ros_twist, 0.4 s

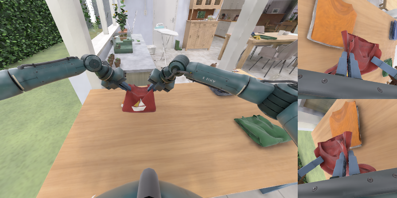R 584 -11 985, 41 47 -78, -6 -84 -54, 8. L 592 110 986, 34 -52 -78, -7 -84 53, 5. Base. Head 0 39. Camera 115 0 1305, 78 0 -63, 0 -100 0

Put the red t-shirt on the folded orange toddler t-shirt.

right_twist: {linear: {x: 0.077, y: 0.027, z: -0.004}, angular: {x: 0.00, y: -0.06, z: -0.05}}
right_gripper: {position: 0.008}
left_twist: {linear: {x: 0.078, y: 0.025, z: -0.003}, angular: {x: 0.00, y: -0.06, z: 0.02}}
left_gripper: {position: 0.002}
cmd_vel: {linear: {x: 0.000, y: 0.000}, angular: {z: 0.000}}
head: {pan: 0.00, tilt: 0.00}
